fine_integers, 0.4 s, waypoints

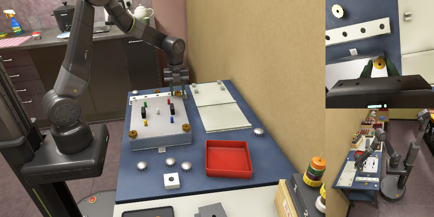R 520 189 78, 0 0 -100, 100 -9 0, 41. Base. Camera 438 -750 608, 0 84 -54, 99 -7 -10
52039,18928,7755,23215,21119,-36,4092,0,0,0

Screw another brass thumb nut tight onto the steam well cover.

51967,18955,7683,11642,29172,-17,4092,4,-6,0
